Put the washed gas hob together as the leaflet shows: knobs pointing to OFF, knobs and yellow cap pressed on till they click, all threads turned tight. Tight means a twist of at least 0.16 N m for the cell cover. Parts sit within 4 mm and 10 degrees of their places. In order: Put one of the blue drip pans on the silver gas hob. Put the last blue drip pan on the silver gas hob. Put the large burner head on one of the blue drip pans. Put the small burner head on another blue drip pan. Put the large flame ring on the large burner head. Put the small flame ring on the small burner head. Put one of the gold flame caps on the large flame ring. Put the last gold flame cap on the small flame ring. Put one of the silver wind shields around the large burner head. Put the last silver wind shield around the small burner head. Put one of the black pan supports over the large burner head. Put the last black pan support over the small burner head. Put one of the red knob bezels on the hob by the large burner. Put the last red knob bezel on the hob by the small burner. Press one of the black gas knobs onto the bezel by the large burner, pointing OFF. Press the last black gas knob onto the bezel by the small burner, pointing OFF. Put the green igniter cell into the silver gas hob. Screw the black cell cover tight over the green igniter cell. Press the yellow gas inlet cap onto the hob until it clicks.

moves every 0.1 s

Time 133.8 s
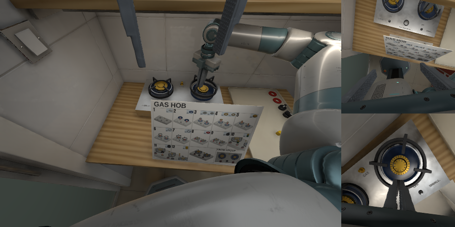C553 R542609380500600500563500422008e617542339 L506525298501600500596499527128e423479296

R500505498
R500510498
R499513498501500499500
R499512499
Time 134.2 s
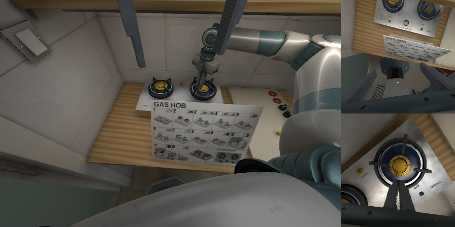C553 R542613380500600500563500422008e617544339 L506525298501600500596499527128e423479296

R499510499
R500507499
R500506498
R500505498
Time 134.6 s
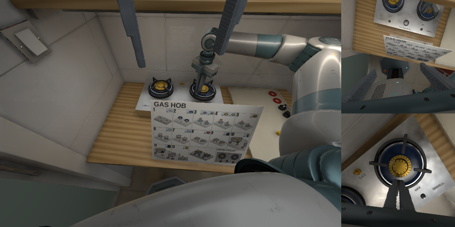C553 R543616380500600500563500422008e617546339 L506525298501600500596499527128e423479296

R499505498
R499504499
hold
hold
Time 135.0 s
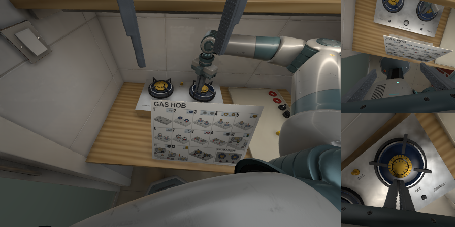C553 R542618380500600500563500422008e617547339 L506525298501600500596499527128e423479296

R500498499501500499500
hold
hold
R500500499500500500512
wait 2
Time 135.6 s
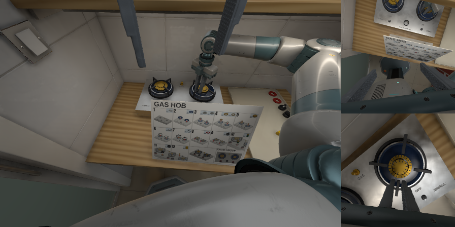C553 R543618380500600500563500422020e617547339 L506525298501600500596499527128e423479297

hold
R499495499
R499487499
R507478499
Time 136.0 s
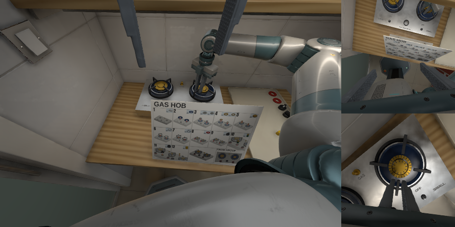C553 R543616380500600500563500422020e617547339 L506525298501600500596499527128e423479297

R522470499500501500500
R540472499500502500540
R557480500500503500540e535492472
R567490500500503499540
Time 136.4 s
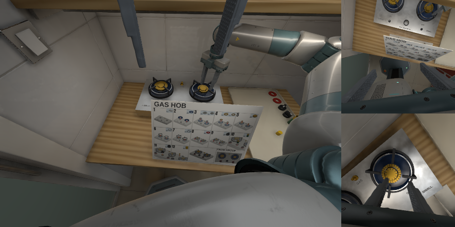C553 R556609381500600500561500421065e624544334 L506525298501600500596499527128e423479297

R573497500500503499512
R574501500500503499500
R574503500500503500500
R574506501500503500500
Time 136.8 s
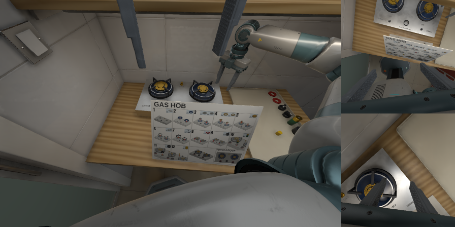C553 R579610381500600500559500419068e637545322 L506525299501600500596499527128e423479297

R573508501500503500500
R573511500500504499500
R572514500
R572515500500503499500
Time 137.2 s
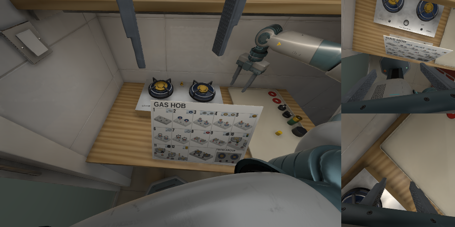C553 R603614382500600500556500417068e646548310 L506525299501600500596499527128e423479297

R572516500501503499500
R573517500501504499500
R573517500501504499500
R572517500
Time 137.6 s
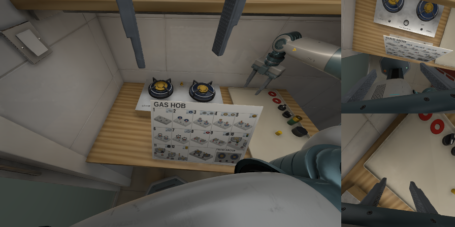C553 R627620382500600500552500415068e651550302 L505525299501600500596499527128e423479297

R572516501500503499500
R572516501500503499500
R572516501500504499500
R572516500501504499500e499500502 Le501501501
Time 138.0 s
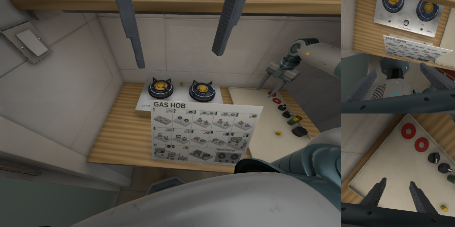C553 R650626383500600499549500413068e653551298 L505525299501600500596499527128e422479297

R572516500501504499500
R571515500501503499500
R568515500501503499500
R559513501
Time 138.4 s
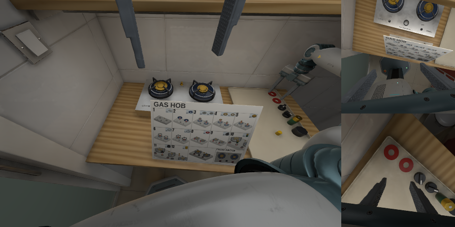C553 R673631383499600500546500411068e651551301 L505525299501600500596499527128e422479297

R546510501501502499500
R530506500
R516502500
R506500499
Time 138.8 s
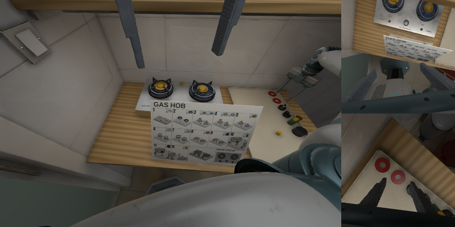C553 R683634383499600500545500411068e648553306 L505525299501600500596499527128e422479297

hold
R499499499500500499500
hold
R499500499
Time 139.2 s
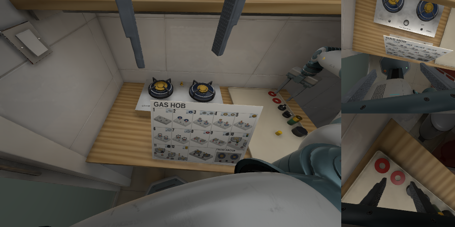C553 R683634384500600500545500411068e648553306 L505525299501600500596499527128e422479297

R499507499
R499515500
R499522500
R499524499
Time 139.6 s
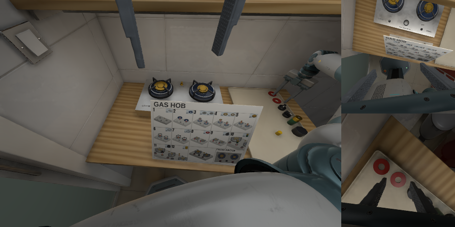C553 R683639384500600500545500411068e647555308 L505525299501600500596499527128e422479297

R499520498
R499515499
R498509499
hold
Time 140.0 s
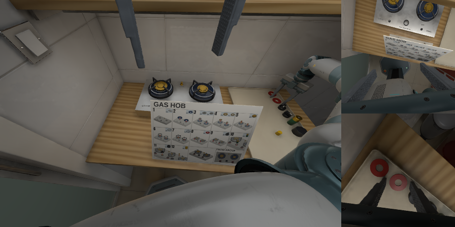C553 R683645384500600500545500411068e646557309 L505525299501600500596499527128e422479297

R499501498
R499499498
R499499498500500500470
hold
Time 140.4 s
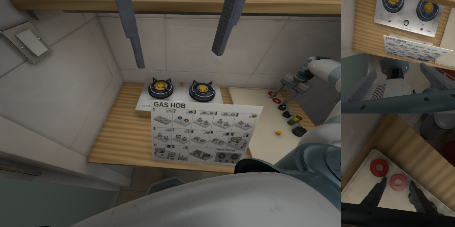C553 R683645384500600500545500411052e646557309 L505525299501600500596499527128e422479297

hold
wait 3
R499490499
R498479498500501500500
R491465498500503500500
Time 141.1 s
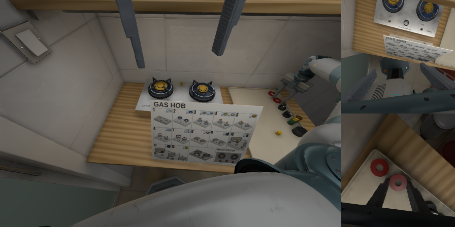C553 R683643384500600500545500411051e646557308 L505525299501600500596499527128e422479297

R480458496500506500500
R461461494500511500500
R445469491500516500500
R435477490500519500500
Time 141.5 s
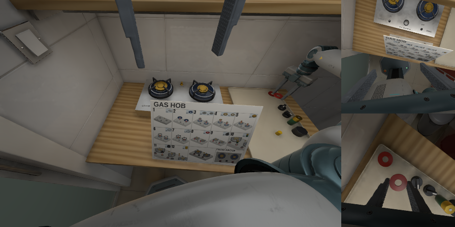C553 R673631383501600500535500406051e651552301 L505525299501600500596499527128e422479297

R430481490500521501500
R428483490500521501500
R427483490499521501500
R427483489499521501500
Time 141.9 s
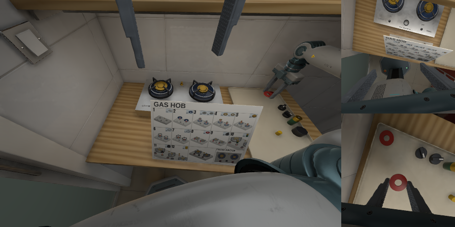C553 R651626380502600500513500401051e654551295 L505525299501600500596499527128e422479297

R427483489499521501500
R428484489500521501500
R428484490500521501500e494495513 Le501501501
R428484490500522501500
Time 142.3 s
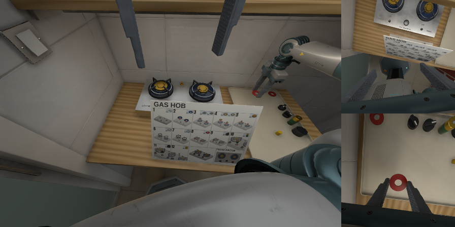C553 R628621377502600500489500401051e654550296 L505525299501600500596499527128e422479297

R427483490499522501500
R427483490499521501500
R427483489499521501500
R427483490500521501500
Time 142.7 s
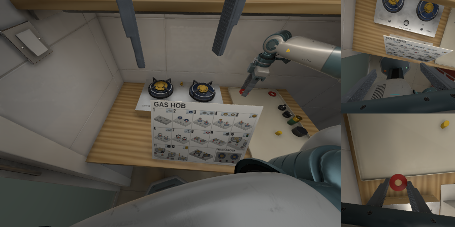C553 R605615375501600500466500406051e650548303 L505525299501600500596499527128e423479297

R428484489500521501500
R428485490500522501500e477491534
R428487490500522501500
R427490490500522501500
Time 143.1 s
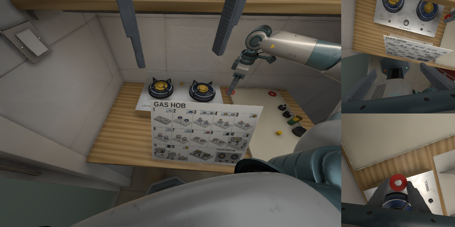C553 R582611372501600500444500417051e643546314 L506525299501600500596499527128e423479297

R427492490500521500500
R427495489500521500500
R427497489500522501500
R427498489500522501500e456495541
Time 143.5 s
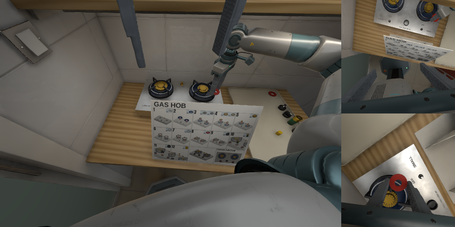C553 R559609369501600500426500433051e632544327 L506525299501600500596499527128e423479297

R427499489500522501500e452492540
R426499489500522501500
R427501490500522500500
R427505490500522500500
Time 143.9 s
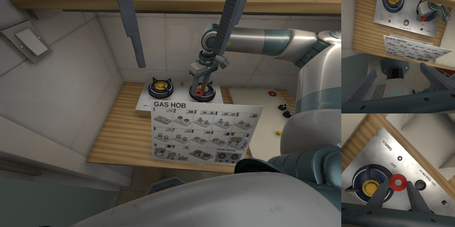C553 R535609366500600499412500453051e616541340 L506525299501600500596499527128e423479297

R428510490500521500500
R429515489500521501500
R429517490501521501500
R429518490501521501500e435508524
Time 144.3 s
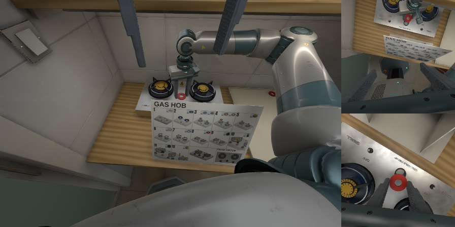C553 R513613363500600499403500475051e596543350 L506525298501600500596499527128e424479296

R430518490501521501500e435506520
R432518490501520501500
R437518490500519501500
R448514492500515500500
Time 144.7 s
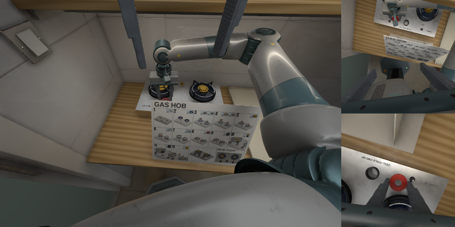C553 R491620360500600499400500498051e575545356 L506525298501600500596499527128e424479297

R462511494500511500500
R478507496
hold
hold
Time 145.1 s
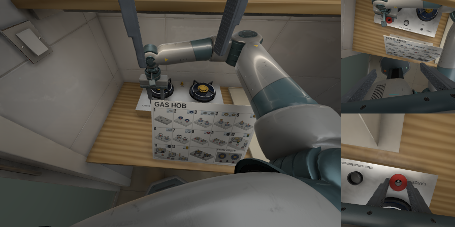C553 R481623359500600499400500507051e566547358 L506525298501600500596499527128e424479296

hold
hold
hold
R500506499
R501512499
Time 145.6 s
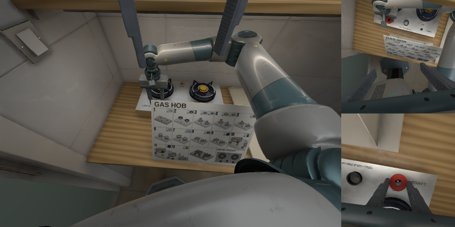C553 R481623359500600499400500507051e566548358 L506525298501600500596499527128e424479297

R502514498
R501511499
R501508499
R500506499
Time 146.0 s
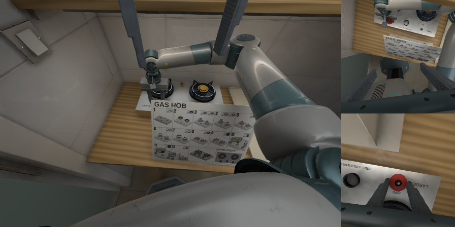C553 R482628359500600499400500507051e566550358 L506525298501600500596499527128e424479296

hold
R500502499501500500500
hold
hold
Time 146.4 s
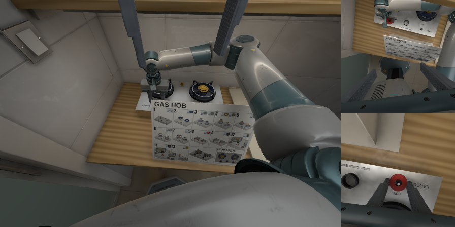C553 R482629359500600500400500507051e566551358 L506525298501600500596499527128e424479297

hold
R500499499500500500513
hold
hold
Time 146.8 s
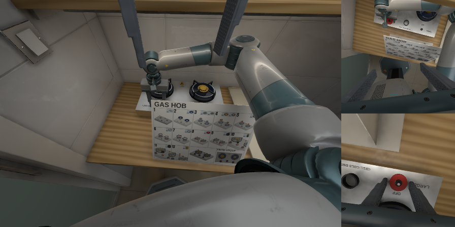C553 R482629359500600500400500508064e566551358 L506525298501600500596499527128e424479297

R499499498
R499498498
R499494498
R500488499500501500500
R506476501500503500500
R515467502501507500500
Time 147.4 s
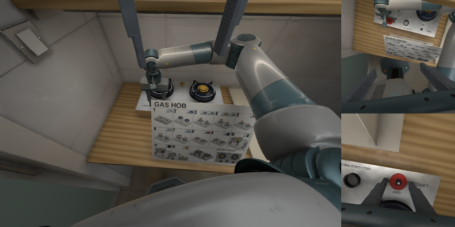C553 R482626359500600499400500508064e567549358 L506525298501600500596499527128e424479296

R531468506502513500500
R545474508502519500460
R556482511502523501460
R560484512503525501462e557491486
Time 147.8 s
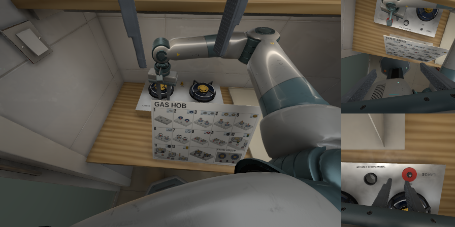C553 R494617362499600502403499526024e579544356 L506525298501600500596499527128e424479297

R561486512503525501500e558492483
R561486512503525501500e556490480
R560487512502525501500
R560487512502525501500
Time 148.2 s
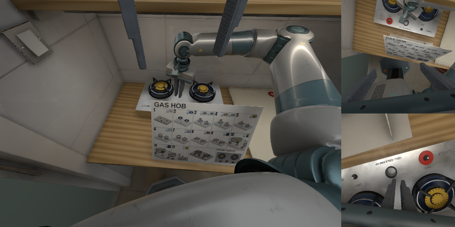C553 R514613366498600506415496552014e599542349 L506525298501600500596499527128e424479297

R561488512502526501500
R561489512503526502500
R561492512503526502500
R560495511503525502500
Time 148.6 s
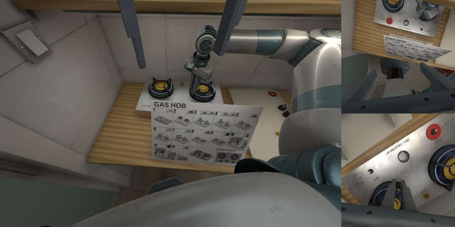C553 R534609370498600509433492574014e616542340 L506525298501600500596499527128e423479297

R560497511503525502500e543502467
R560498512503525502500
R561498512502525503500
R561498512502525503500
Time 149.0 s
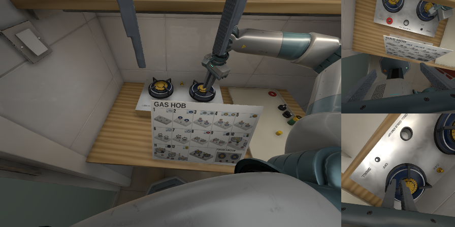C553 R553609375498599512457488589014e630543328 L506525299501600500596499527128e423479297

R561499512503525503500
R560499512503526503500
R561501512503526503500
R561504511503525504500
